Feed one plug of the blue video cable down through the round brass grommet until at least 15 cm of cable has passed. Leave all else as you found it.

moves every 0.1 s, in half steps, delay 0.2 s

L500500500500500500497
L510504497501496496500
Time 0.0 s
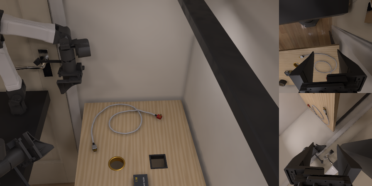C540 R424705403539533586423563511075 L423692481500600499494501600075

L527510491503490493492
L553522486506480485500
L578536483509470478492
L597548489511464472500
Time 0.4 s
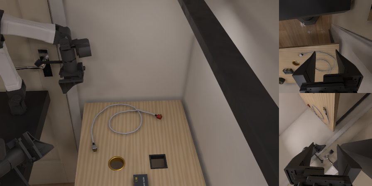C540 R424705403539533586423563511075 L426693480503600500490500600064

L604558498514460471492
L603568511514458471500
L600574524512456470493
L589576537512458470500
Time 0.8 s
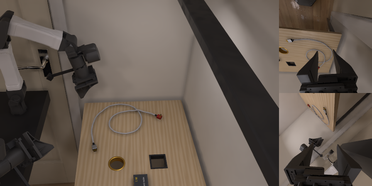C540 R424705403539533586423563511075 L444701479521597511467497594048

L577578545512460470496
L556572548511466477500
L536558544508476486500
L518540531
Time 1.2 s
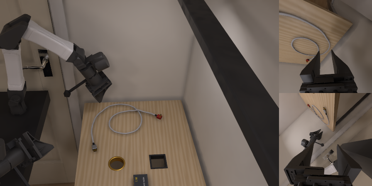C540 R424705403539533586423563511075 L461714486536590525444500583037

L504524517500494500500
hold
hold
L497512503501496503497
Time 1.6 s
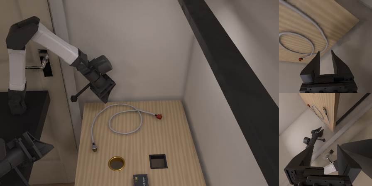C540 R424705403539533586423563511075 L465719491538588529438501579037

L500524506501494503500
L504536512501492503496
L509548514501490503500
L512554518500488504500
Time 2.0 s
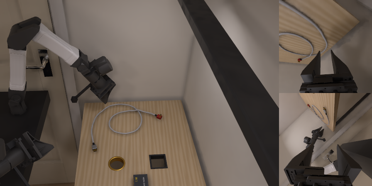C540 R424705403539533586423563511075 L465721491537588530437500578030

L512550518501490503500
L513538516
L513528511
L512524509
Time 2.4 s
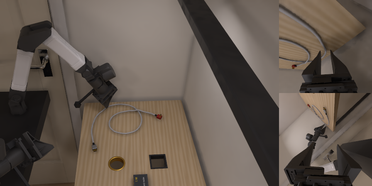C540 R424705403539533586423563511075 L466730493533589532434498575030

L506520507
L502514507502496501500
hold
L500510506502496501470
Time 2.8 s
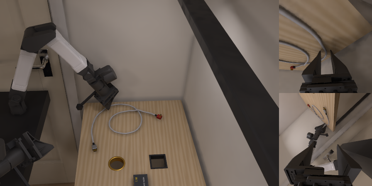C540 R424705403539533586423563511075 L468733494534588532433499574030

hold
hold
hold
hold
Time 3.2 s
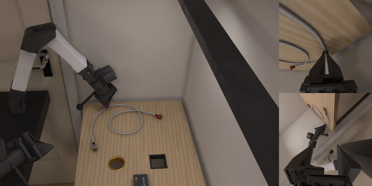C540 R424705403539533586423563511075 L468733494534588533433498574005

hold
L500498500
L502486494
L503470488503500499500
L509448478504504495500
L518426466504506489500
L524410456506508485500
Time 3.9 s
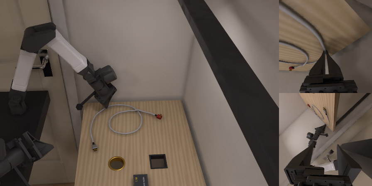C540 R424705403539533586423563511075 L467732493532589533433497574005

L529398443507510481500
L530392430508512480500
L532390420509516478500
L531394416509516478500
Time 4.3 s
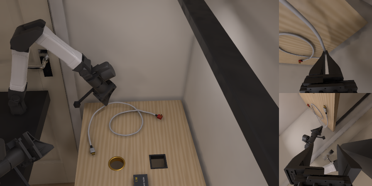C540 R424705403539533586423563511075 L469719485539586534437498577005

L532398409509516478500
L531400405510516476500
L530402402510518476500
L530404402510518476500
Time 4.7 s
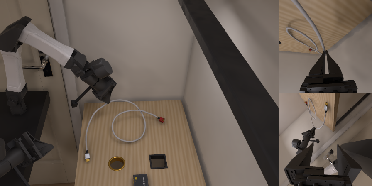C540 R424705403539533586423563511075 L474703470552579534445500584005

L528408401509518478500
L528410401509516478500
L527416403508514480500
L527426410507514481500
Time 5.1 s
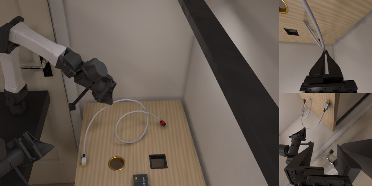C540 R424705403539533586423563511075 L479688452565569532456500590005

L528438419507512488500
L529446426506510490500
L535450434506506491500
L541450441506504491500
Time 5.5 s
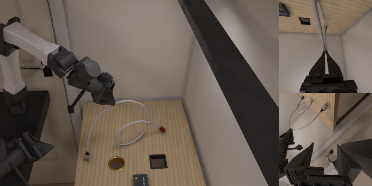C540 R424705403539533586423563511075 L484673435576559528465502594005

L545452447
L545458451502502494500
L543464457
L541468462
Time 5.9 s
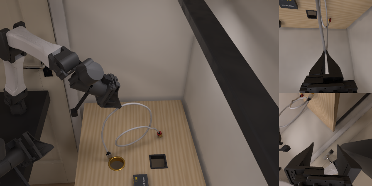C540 R424705403539533586423563511075 L491665424579556526468500595005

L538472470
L531478476
L524484482
L521486485
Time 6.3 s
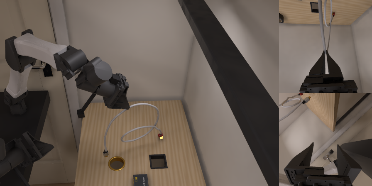C540 R424705403539533586423563511075 L498659417579555526469500595005

hold
hold
hold
hold
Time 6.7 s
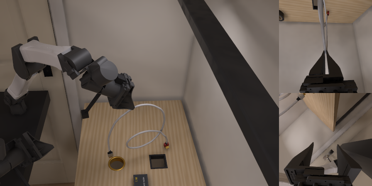C540 R424705403539533586423563511075 L501657414579555526469500595005

hold
hold
hold
hold
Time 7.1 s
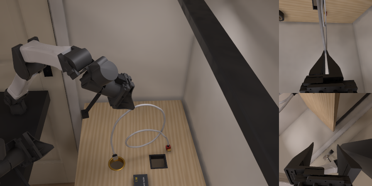C540 R424705403539533586423563511075 L501657414579555526469500595005

hold
hold
hold
hold
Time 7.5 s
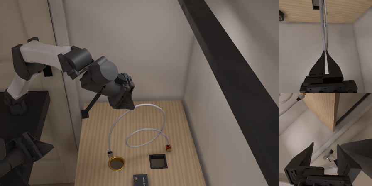C540 R424705403539533586423563511075 L501657414579555526469500595005

hold
hold
hold
hold
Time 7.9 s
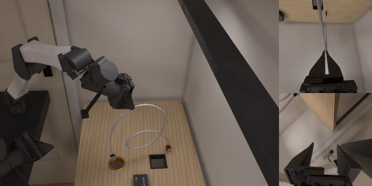C540 R424705403539533586423563511075 L501657414579555526469500595005

hold
hold
hold
hold
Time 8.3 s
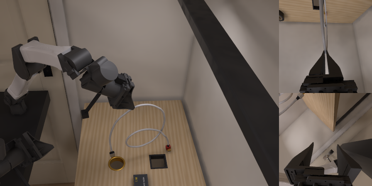C540 R424705403539533586423563511075 L501657414579555526469500595005

hold
hold
hold
hold
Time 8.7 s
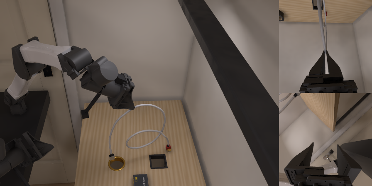C540 R424705403539533586423563511075 L501657414579555526469500595005

hold
hold
hold
hold
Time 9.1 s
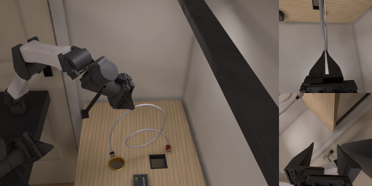C540 R424705403539533586423563511075 L501657414579555526469500595005

hold
hold
hold
hold
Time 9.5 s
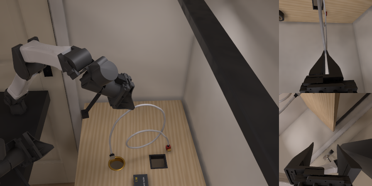C540 R424705403539533586423563511075 L501657414579555526469500595005

hold
hold
hold
hold
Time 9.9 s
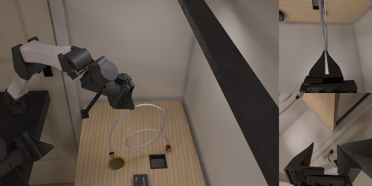C540 R424705403539533586423563511075 L501657414579555526469500595005

hold
hold
hold
hold
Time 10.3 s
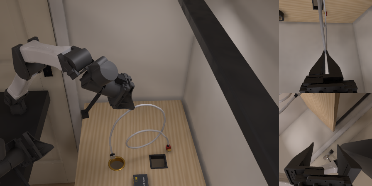C540 R424705403539533586423563511075 L501657414579555526469500595005

hold
hold
L507498498
L510502502
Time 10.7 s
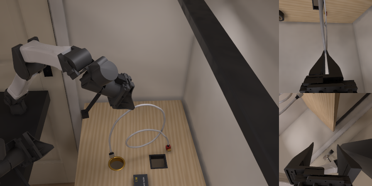C540 R424705403539533586423563511075 L501657414579555526469500595005

L514506503
L516512502
L517522507
L515528510
